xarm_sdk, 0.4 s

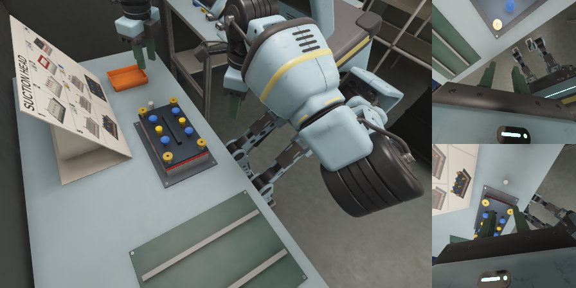R 487 -144 213, 0 -1 -100, -82 -57 1, 37. L 364 122 208, 0 1 -100, -73 -68 -1, 36. Base. Camera 627 440 589, -34 -50 -79, -86 50 6
right.set_servo_cartesian([487.4, -143.7, 213.1, 179.7, -0.5, -54.9])
right.set_gripper_position(284)
left.set_servo_cartesian([364.0, 122.1, 207.6, -179.7, 0.2, -47.2])
left.set_gripper_position(277)
base.move(0.0, 0.0, 0.0)

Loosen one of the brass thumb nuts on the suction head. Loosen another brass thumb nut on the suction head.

right.set_servo_cartesian([500.1, -130.3, 192.1, 180.1, -0.5, -102.8])
right.set_gripper_position(275)
left.set_servo_cartesian([383.3, 117.0, 188.4, -179.8, 0.2, -89.4])
base.move(0.0, -0.1, 0.0)
